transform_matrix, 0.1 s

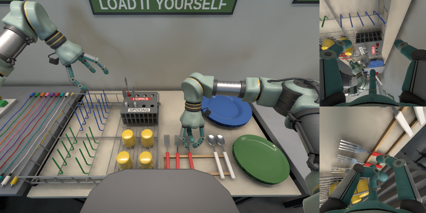R 385 -125 824, -45 -1 -89, -89 -4 45, 24, tips 0 26 110, 15 9 146, -15 9 146. L 594 278 1009, 8 -42 -90, 90 42 -11, 109, tips 0 63 146, 54 -31 147, -54 -31 146. Base. Head 0 46. Camera 107 1 1330, 69 0 -72, 0 -100 0
right matrix: 0.042 -0.893 -0.449 0.385 -0.999 -0.042 -0.009 -0.125 -0.011 0.449 -0.894 0.824; gripper: 0.024; thumb: 0.000 0.026 0.110; index: 0.015 0.009 0.146; middle: -0.015 0.009 0.146
left matrix: -0.423 0.902 0.082 0.594 0.805 0.416 -0.422 0.278 -0.415 -0.113 -0.903 1.009; gripper: 0.109; thumb: 0.000 0.063 0.146; index: 0.054 -0.031 0.147; middle: -0.054 -0.031 0.146
base: 0.000 0.000 0.000
head: -0.001 0.798

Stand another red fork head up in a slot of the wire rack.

right matrix: 0.042 -0.890 -0.453 0.384 -0.999 -0.038 -0.018 -0.124 -0.001 0.454 -0.891 0.799; thumb: 0.000 0.026 0.111
left matrix: -0.423 0.902 0.082 0.594 0.805 0.416 -0.422 0.278 -0.415 -0.112 -0.903 1.010; gripper: 0.110; index: 0.053 -0.031 0.147; middle: -0.054 -0.032 0.147
